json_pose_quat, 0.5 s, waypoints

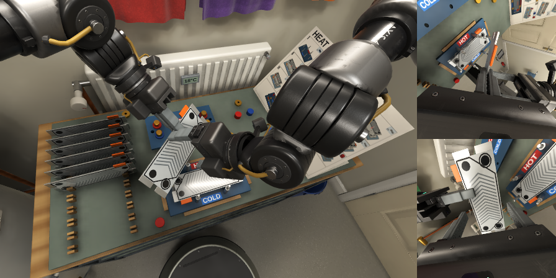R 436 12 251, 50 49 -71, -51 -50 -70, 88. L 500 19 243, -50 -50 -71, -50 -50 71, 3. Base. Camera 267 73 638, 42 -25 -87, -32 -94 12
{"right": {"position": [0.436, 0.012, 0.251], "rotation": [0.350, -0.853, 0.358, -0.147], "gripper": 0.088}, "left": {"position": [0.500, 0.019, 0.243], "rotation": [0.354, 0.853, -0.356, -0.147], "gripper": 0.003}, "base": [0.000, 0.000, 0.000]}

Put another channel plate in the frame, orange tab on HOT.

{"right": {"position": [0.453, 0.029, 0.227], "rotation": [0.354, -0.852, 0.357, -0.150]}, "left": {"position": [0.501, 0.019, 0.242], "rotation": [0.353, 0.853, -0.356, -0.147], "gripper": 0.000}}
